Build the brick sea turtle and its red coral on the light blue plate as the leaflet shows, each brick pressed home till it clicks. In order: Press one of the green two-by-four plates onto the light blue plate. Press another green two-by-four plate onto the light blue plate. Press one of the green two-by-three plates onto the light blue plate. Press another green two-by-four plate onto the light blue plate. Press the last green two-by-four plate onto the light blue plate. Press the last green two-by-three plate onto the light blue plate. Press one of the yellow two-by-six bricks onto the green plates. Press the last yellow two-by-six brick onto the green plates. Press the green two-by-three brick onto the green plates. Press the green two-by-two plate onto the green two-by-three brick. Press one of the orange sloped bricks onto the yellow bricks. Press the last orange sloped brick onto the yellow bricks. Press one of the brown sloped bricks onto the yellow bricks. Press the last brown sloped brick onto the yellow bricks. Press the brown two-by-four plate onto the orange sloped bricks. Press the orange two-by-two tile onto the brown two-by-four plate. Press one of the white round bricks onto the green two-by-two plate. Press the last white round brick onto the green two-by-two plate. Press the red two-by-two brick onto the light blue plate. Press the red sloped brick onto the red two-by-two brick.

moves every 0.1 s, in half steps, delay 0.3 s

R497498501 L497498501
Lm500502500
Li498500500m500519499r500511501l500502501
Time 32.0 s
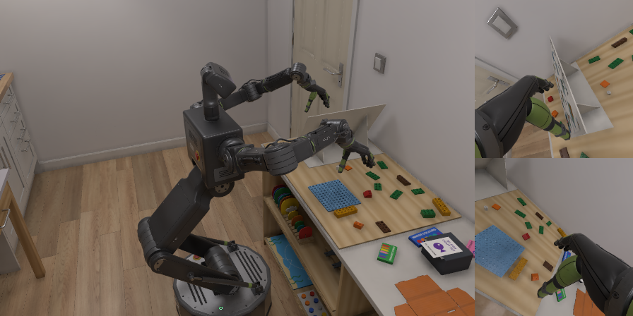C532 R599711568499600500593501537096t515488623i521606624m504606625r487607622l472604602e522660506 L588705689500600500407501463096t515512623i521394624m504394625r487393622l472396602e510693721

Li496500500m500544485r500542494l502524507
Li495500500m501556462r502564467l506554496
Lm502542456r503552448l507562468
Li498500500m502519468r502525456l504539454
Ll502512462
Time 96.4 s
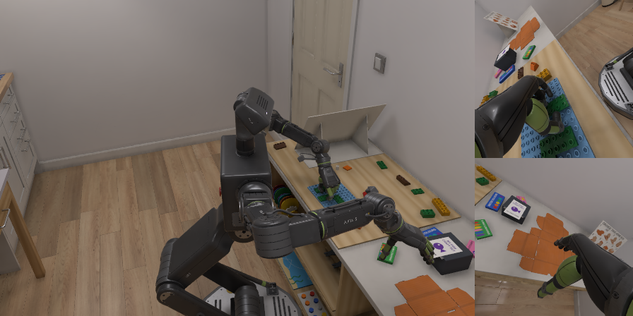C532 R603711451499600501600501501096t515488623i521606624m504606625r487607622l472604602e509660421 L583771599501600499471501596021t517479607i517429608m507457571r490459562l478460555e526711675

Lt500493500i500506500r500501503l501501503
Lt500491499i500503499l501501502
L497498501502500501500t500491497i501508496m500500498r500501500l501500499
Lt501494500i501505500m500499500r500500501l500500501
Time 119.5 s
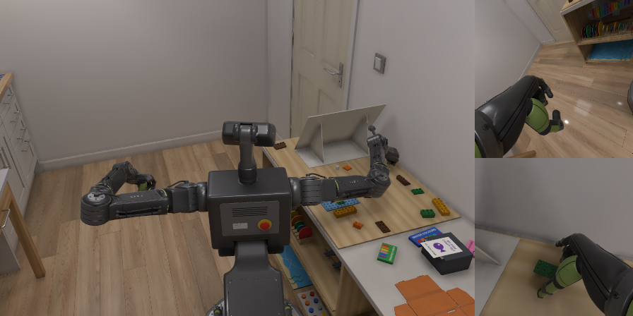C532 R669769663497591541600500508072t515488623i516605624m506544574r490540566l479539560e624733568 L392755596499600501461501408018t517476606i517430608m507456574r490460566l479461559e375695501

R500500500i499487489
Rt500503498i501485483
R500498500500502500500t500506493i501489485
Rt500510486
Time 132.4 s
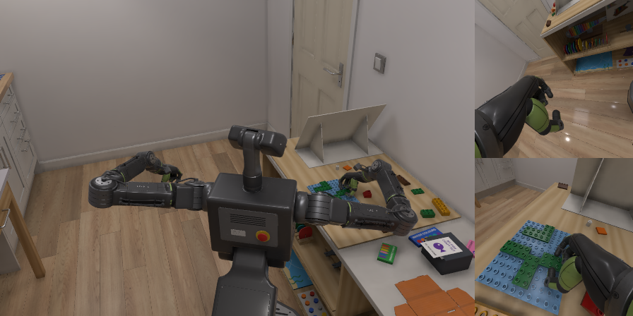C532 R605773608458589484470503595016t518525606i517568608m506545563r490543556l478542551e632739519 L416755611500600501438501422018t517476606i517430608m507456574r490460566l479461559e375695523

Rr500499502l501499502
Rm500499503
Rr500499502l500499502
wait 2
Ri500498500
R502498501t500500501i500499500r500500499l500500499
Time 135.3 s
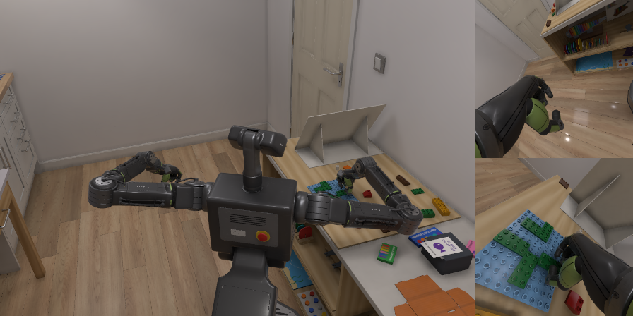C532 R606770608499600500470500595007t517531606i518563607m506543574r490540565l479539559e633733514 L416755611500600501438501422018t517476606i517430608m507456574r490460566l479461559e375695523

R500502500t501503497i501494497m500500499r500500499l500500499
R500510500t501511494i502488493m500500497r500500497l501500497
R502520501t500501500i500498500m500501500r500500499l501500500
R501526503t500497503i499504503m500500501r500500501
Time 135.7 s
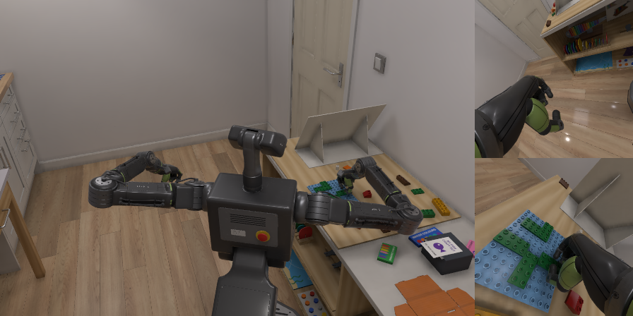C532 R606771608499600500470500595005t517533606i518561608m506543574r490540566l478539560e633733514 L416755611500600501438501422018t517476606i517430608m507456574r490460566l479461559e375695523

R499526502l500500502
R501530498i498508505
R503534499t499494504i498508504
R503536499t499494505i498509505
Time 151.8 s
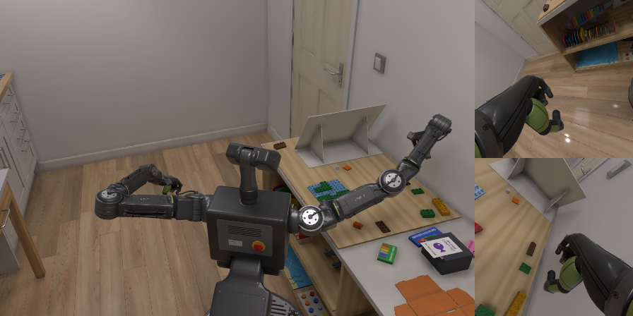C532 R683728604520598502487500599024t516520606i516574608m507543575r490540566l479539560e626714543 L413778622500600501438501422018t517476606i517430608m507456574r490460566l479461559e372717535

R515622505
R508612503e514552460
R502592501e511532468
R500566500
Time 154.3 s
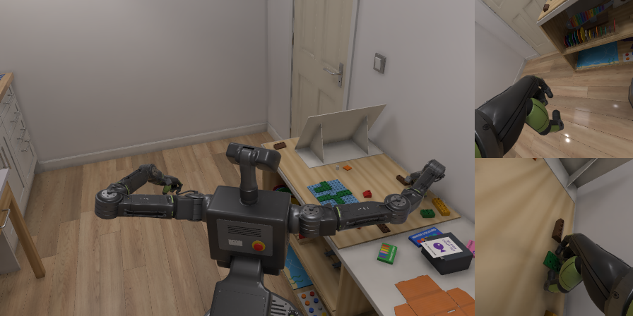C532 R688776607520598503485500599020t517522606i517571607m507543575r490540566l479539560e632737532 L413778622500600501438501422018t517476606i517430608m507456574r490460566l479461559e372717535

Rt500502500
Rt500499500i500499500m500500499
Rt500502499i500498499m500500497r500500498l500500498
R500502500r500500497
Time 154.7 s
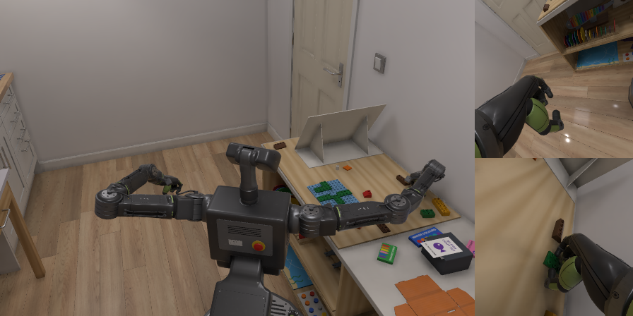C532 R688776607520598503485500599016t517524606i517567608m507543574r490540566l479539560e632737532 L413778622500600501438501422018t517476606i517430608m507456574r490460566l479461559e372717535

Rt501504499i501496499m500500497l500500497
R499502502t501504499i501495498m500500497r500500497
Rt501504499i501494498m500500497r500500497l501501498
Rt501505499i501493498m500500497r500500497l501501498
hold
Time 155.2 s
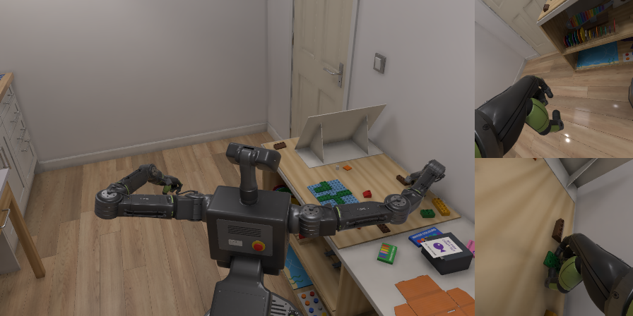C532 R688776607521598503485500599016t517525606i517567608m507543571r490540563l479539557e632737532 L413778622500600502438501422018t517476606i517430608m507456574r490460566l479461559e372717535

Rt501505498i501492497m500500497r500500497l500500498
hold
Rm500500497r500501497l500500498
R499490502
R499468502
R499448502m500501498r499501499l500501499
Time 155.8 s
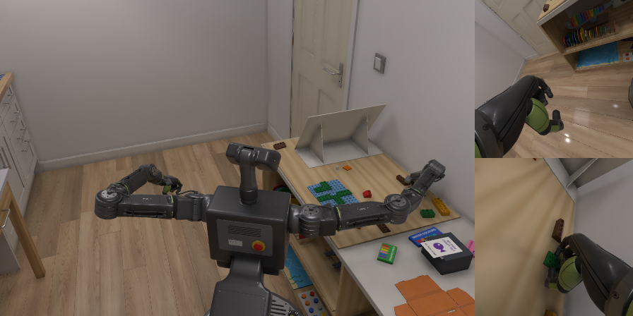C532 R688776607521598503485500599015t517525606i517567608m507543566r491540559l479540554e632737532 L413778622500600502438501422018t517476606i517430608m507456574r490460566l479461559e372717535

R499444502
R499458502t499504498i501495498r499501499l500501499
Rt499502499i501496499m500500501r500501500
R499496502m500500502r500501501l500500501
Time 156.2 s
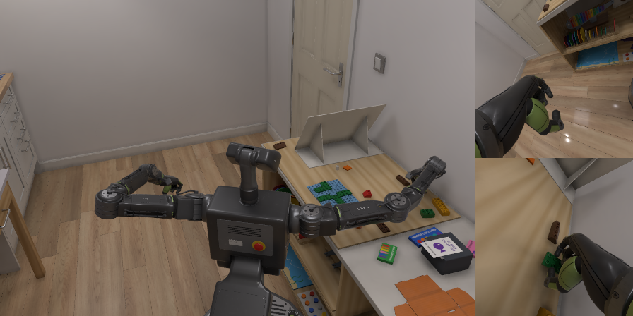C532 R688769607521598503485500599016t518525607i517567608m507544564r490541557l479541552e631734534 L413778622500600501438501422018t517476606i517430608m507456574r490460566l479461559e372717535

Rm500500503r500500502
Rl501499502
R500496500 L499498502
R500490500e500490500 L499490502e500496500
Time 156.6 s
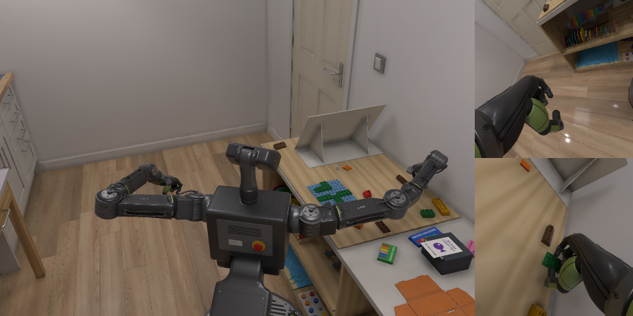C532 R688765607521598503485500599016t517525607i518567608m507544564r490542557l478541552e631733535 L413778622500600501438501422018t517476606i517430608m507456574r490460566l479461559e372717535

R499478502e500480500 L499480502e500486500
R499468504e500470500 L499470502e500472500
R499460502e500462500 L499462502e500464500
R499454502e499458502 L499454502e501460498
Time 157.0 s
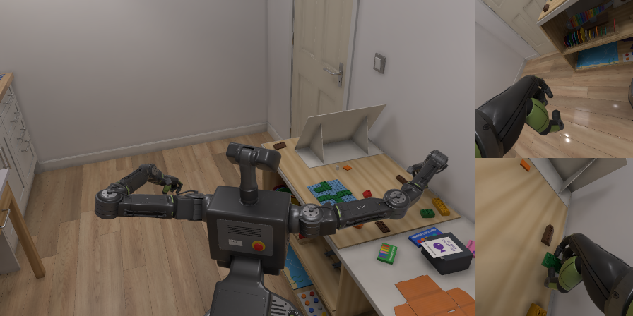C532 R688764607521598503485500599016t517525607i518567608m507544566r490542559l479541554e631731535 L413777622500600501438501422018t517476606i517430608m507456574r490460566l479461559e372716535

R499454502e499460502 L499454502e501462498
R499458502e499462502 L497460501e500464500
R499460502e500464500 L498462499e500462500
R499456502e500458500 L500458500e500458500
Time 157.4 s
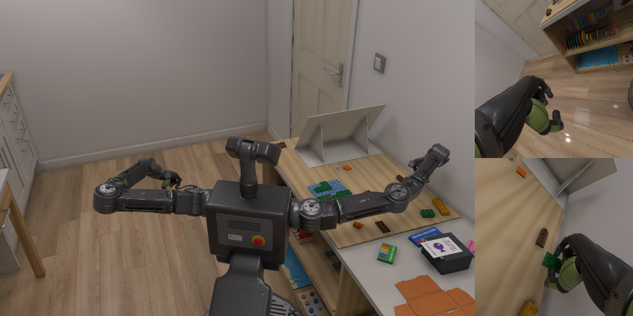C532 R688755607521598503485500599016t517525607i518567608m507544566r490542559l479541554e631722535 L413768623500600502438501422018t517476606i517430608m507456574r490460566l479461559e372708534

R499456502e501456498 L499456502e500456500
R499456502e501456498 L499456502e499456502
R497456501e501456498 L499456502e500454500
R499454502e500456500 L500456500e500456500
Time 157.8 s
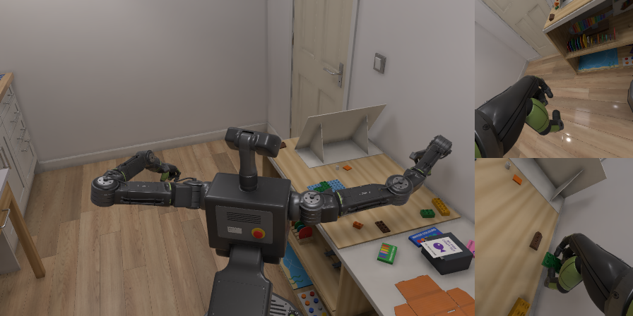C532 R688746607521598503485500599016t517525607i518567608m507544566r490542559l479541554e631714535 L413759622500600501438501422018t517476606i517430608m507456574r490460566l479461559e372699534

R500454500e500456500 L500456500e500456500
R500454500e500454500 L499456502e500454500
R499454502e500456500 L499456502e500456500
R499454502e500458500 L497456501e500458500
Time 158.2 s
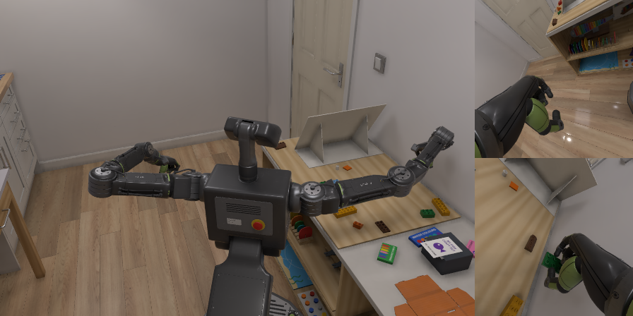C532 R688736607521598503485500599016t517525607i518567608m507544566r490542559l479541554e631704535 L413749622500600501438501422018t517476606i517430608m507456574r490460566l479461559e372689534

R497454501e500456500 L497454501e500456500
R498454499e501456498 L499456502e500456500
R499458502e500458500 L500460500e500458500
R499458502e500458500 L500460500e500458500
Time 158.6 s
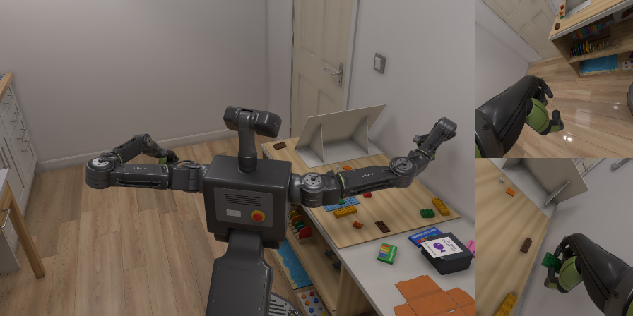C532 R688727607521598503485500599016t517525607i518567608m507544566r490542559l479541554e631695535 L413740622500600501438501422018t517476606i517430608m507456574r490460566l479461559e372680534

R499456502e500458500 L499456502e500456500
R498454499e500456500 L497456501e500456500
R498456499e500458500 L498458499e500458500
R500462500e501460498 L498462499e500458500
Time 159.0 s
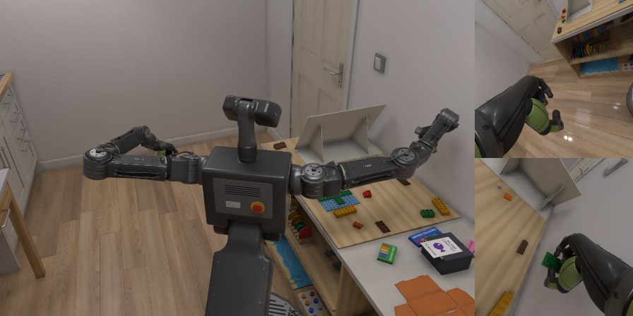C532 R688718607521598503485500599016t517525607i518567608m507544566r490542559l479541554e631685535 L413731622500600501438501422018t517476606i517430608m507456574r490460566l479461559e372671534

R500470500e501464496 L500470500e499458504
R498482499e501476496 L499484502e499472504
R497492501 L499494502
hold
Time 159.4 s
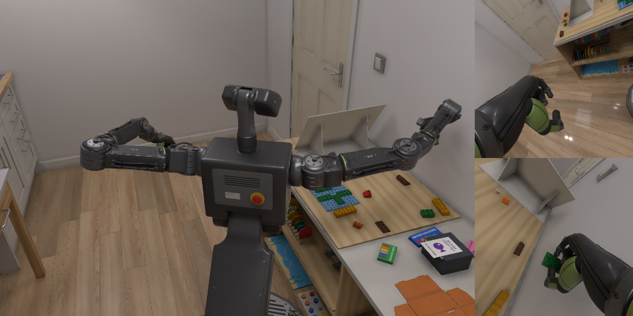C532 R688709607521598503485500599016t517525607i518567608m507544566r490542559l479541554e631677535 L413722622500600501438501422018t517476606i517430608m507456574r490460566l479461559e372662534

hold
L498496499
hold
R496496501
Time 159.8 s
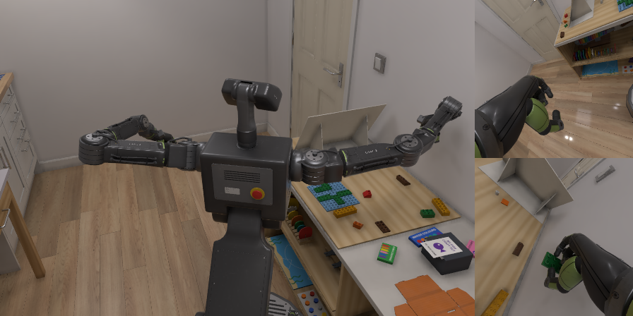C532 R688708607521598503485500599016t517525607i518567608m507544566r490542559l479541554e631676534 L413721623500600501438501422018t517476606i517430608m507456574r490460566l479461559e372660535

R473488505
R444482510500498500500
R409486517500496500500
R385492521500496500500
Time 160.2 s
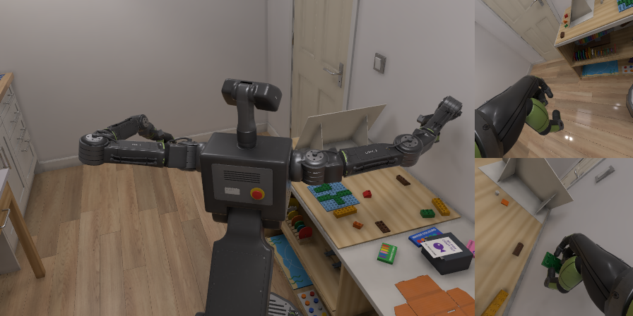C532 R687708608521598503485500599016t517525607i518567608m507544566r490542559l479541554e631676532 L413721623500600501438501422018t517476606i517430608m507456574r490460566l479461559e372660535

R371496523500496500500i500496498m500500501r500500501
R369498524500494500500t499503498i500495497
R369498524499494502500m500500499r500501499l500500499
R369500524499494502500t499504498i501494497m500500498r500501498l500501498
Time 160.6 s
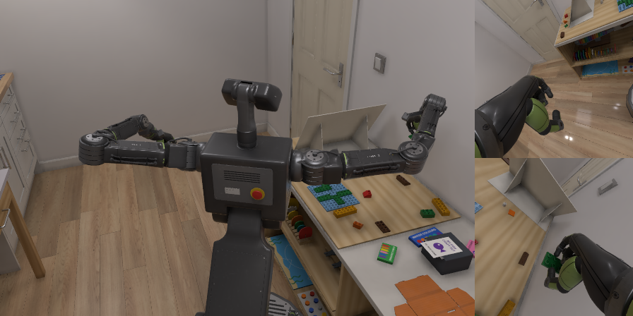C532 R668706611521598503483501599016t517525607i518567608m507544566r490542559l479541554e632678522 L413721622500600501438501422018t517476606i517430608m507456574r490460566l479461559e372660535

R373506524499494502500t499505498i501493498m500500497
R373518524499494502500i502492497r500501498e498496512
R380538522499494502500e500496517
R389558521499494502500m500501499l500500499
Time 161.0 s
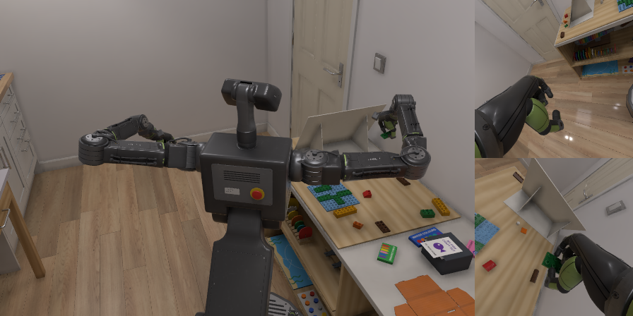C532 R640706616521598503479501598016t517525607i517567608m507544565r490542558l478541552e632679520 L413721623500600501438501422018t517476606i517430608m507456574r490460566l479461559e372660535

R407582517499494502500i500494497
R423600514499494502500t501502498i500496498
R442612509500494500500m500499501r500499501l501500501
R453620507500494500500m500499502
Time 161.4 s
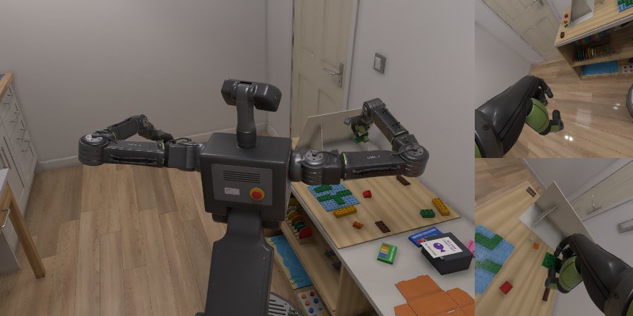C532 R615716620521598503476502597016t516525607i518567608m507545563r490543556l478541551e632679525 L413721623500600501438501422018t517476606i517430608m507456574r490460566l479461559e372660535

R466622505r500499502l501500502
R476624502500496500500t499503499i501495498r500500501l500500501e497526527
R487618500i501494498r500500499e495528526
R494604500t499504498i501493497m500500499r499501498l500500499e496526524
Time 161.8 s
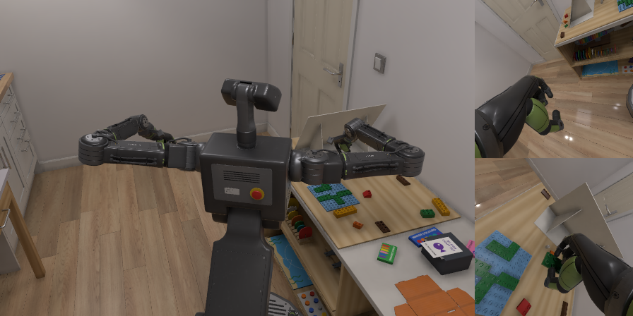C532 R603740623521598504472502596016t518525607i518567608m507544564r490542557l479541552e632685530 L413721623500600501438501422018t517476606i517430608m507456574r490460566l479461559e372660535

R496580499t500505498e495524520
R498552499m500501498l500500499e496520511
R500524500
Rt500502498i501495498
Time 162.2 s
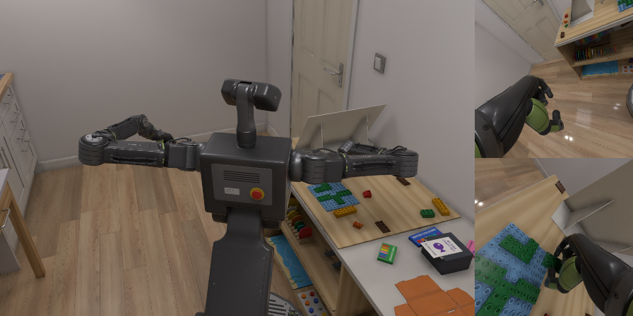C532 R600765623521598504471503596016t517525607i518567608m507544565r490543557l478541552e631690536 L413721623500600501438501422018t517476606i517430608m507456574r490460566l479461559e372661534

Ri500496499m500499501r500500501l501500501
Rm500499503r500499502
Rl501499502
Rt499501499i501496498
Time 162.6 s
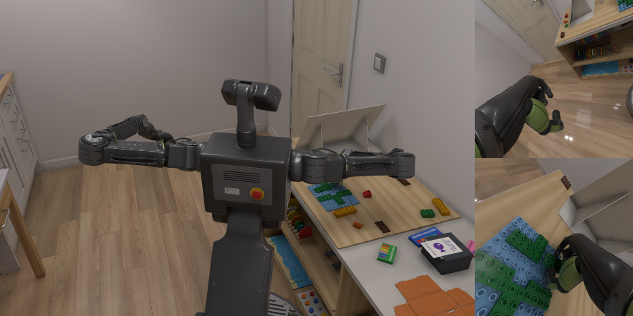C532 R600770623521598504471502596016t517525607i518567608m507545563r489543556l478541552e630692536 L413721623500600501438501422018t517476606i517430608m507456574r490460566l479461559e372660535

hold
R503498499
hold
hold
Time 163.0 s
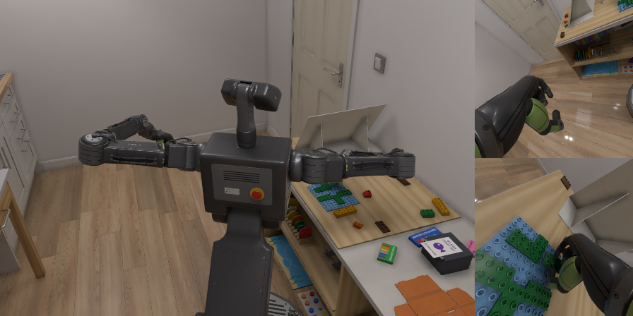C532 R600770623521598504471502596016t517525607i517567608m507544566r490542558l478540553e630692536 L413721623500600501438501422018t517476606i517430608m507456574r490460566l479461559e372660535

hold
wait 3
R503502499496500518500
R504504499490502535500
R508504501491504539500t500502499m500500501r500500501
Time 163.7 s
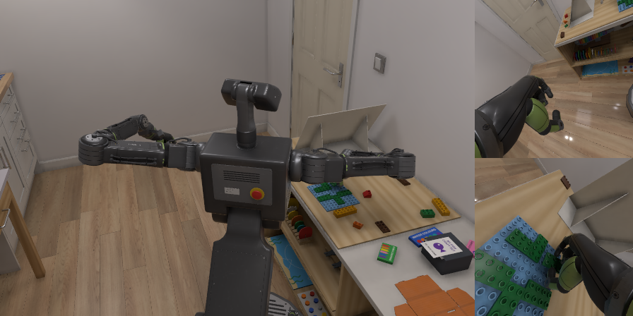C532 R601770623521598504471502596016t517525607i518567608m507544566r490542559l478540554e630692536 L413721623500600501438501422018t517476606i517430608m507456574r490460566l479461559e372660535

R506504502492504535500
R502508501495504521500
R496510499
R494510498501500503500
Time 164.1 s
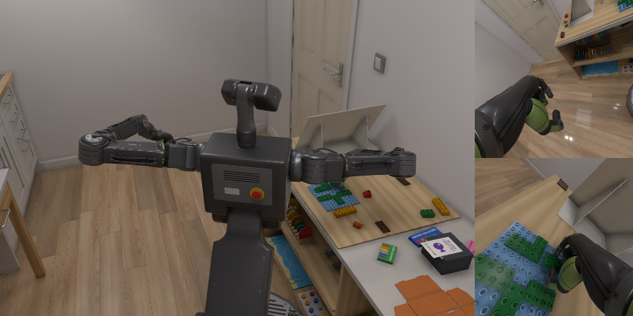C532 R601771623495600498472501596016t517525607i518567608m507544567r490542559l479540554e631691536 L413721623500600501438501422018t517476606i517430608m507456574r490460566l479461559e372660535

R496508499
hold
hold
hold
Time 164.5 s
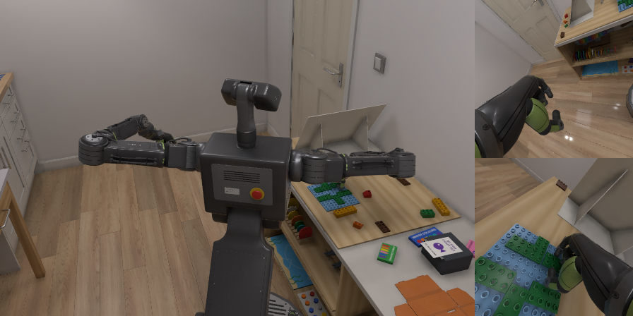C532 R600773623491600497473500596016t517525607i518567608m507544567r490542559l479540554e630692536 L413721623500600501438501422018t517476606i517430608m507456574r490460566l479461559e372660535

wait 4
R501500498
hold
hold
hold
R500502500500498500500
R497502501
R497502501498498499500
Ri501495498m500500499r500500499
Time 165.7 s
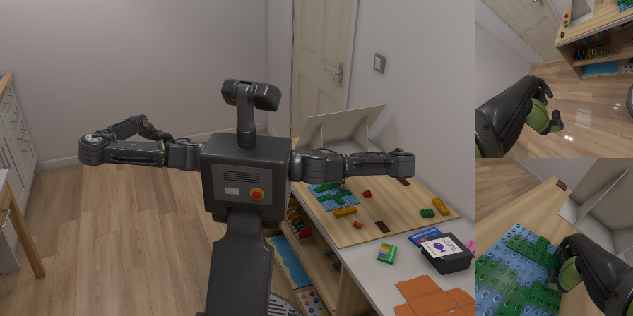C532 R600773622491600497473500596016t517525607i518567608m507544567r490542559l479540554e630692536 L413721623500600501438501422018t517476606i517430608m507456574r490460566l479461559e372660535

Ri501496499
hold
Rt499503498i500495498l500501499
Ri500494498m500500499r500501499
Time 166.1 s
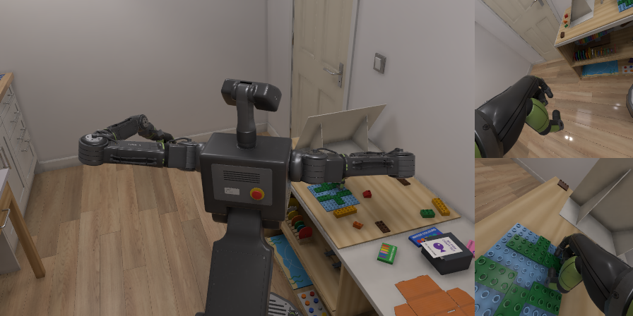C532 R599773622492600497472501596016t517525607i518567608m507544566r490542559l479540554e630692537 L413721623500600501438501422018t517476606i517430608m507456574r490460566l479461559e372660535

Rt500504498m500500498r500501498l500501498
Rt500505498i501493497
Rm500501498r500501498
hold
Rt500504498i501494498m500500499
R502498501t500501499i500498499m500499500r500499500
Rt500499500i500501500m500499501r500499501
R502494501t500496500i500503500
R500492500t499496500i499504500
R499488497503500491500m500500503r500500502l500499502
R497484497507498481500i500502500m500500506l501498503
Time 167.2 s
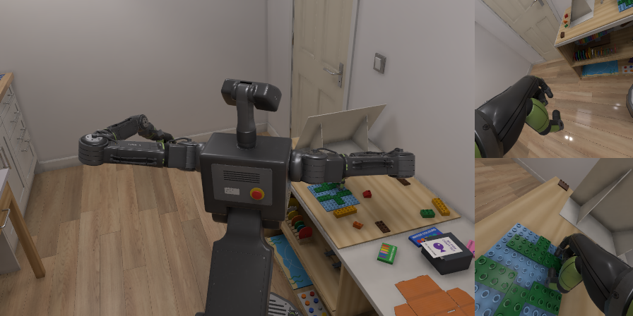C532 R599773622492600496471501596016t517525607i517567608m507544564r490542557l478542552e630692537 L413721623500600501438501422018t517476606i517430608m507456574r490460566l479461559e372660535

R494488498508498475500t501500500i500501500m500499507r500498506l501498505
R496494499508500475500m500500506r500499504l500500504
R498498499508500475500m500500504r500500504l500500503
R500500500508500477500m500500503r500500502l500500502
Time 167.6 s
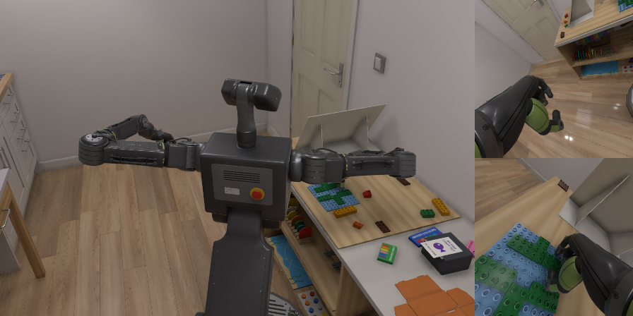C532 R599771622501600500471501596022t516521607i517571608m507544568r490542559l478540554e631691535 L413721623500600501438501422018t517476606i517430608m507456574r490460566l479461559e372660535

R500500500505500485500r500500502
Rr500500502l500500502
Rr500500502
Rl501500501
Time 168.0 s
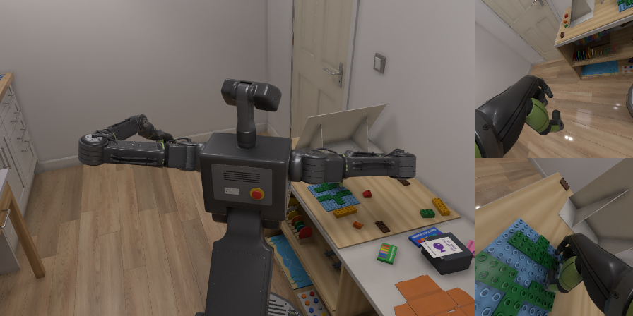C532 R600771622518598505471500596022t517521607i517572608m507544574r490541564l478540558e630692535 L413721623500600501438501422018t517476606i517430608m507456574r490460566l479461559e372660535

Rt501506500i501494500r500499501
Rt500509500i500495500
Rt500506498i501494498m500500499r500500499l500500499
Rt500501500i501496500m499500500r499500500l500499500
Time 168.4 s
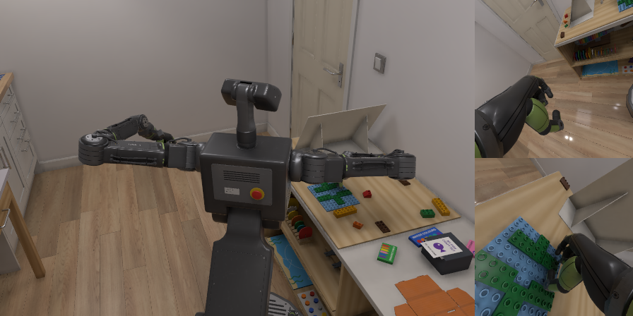C532 R600771622519598506471500596020t517522607i517571608m507543574r490541566l479539559e630692535 L413721623500600501438501422018t517476606i517430608m507456574r490460566l479461559e372660535

Rt500506500i500495500r499500500
Ri500496501m500500501r500500501l500500501
Rt500502500i500496500
Rt500501500
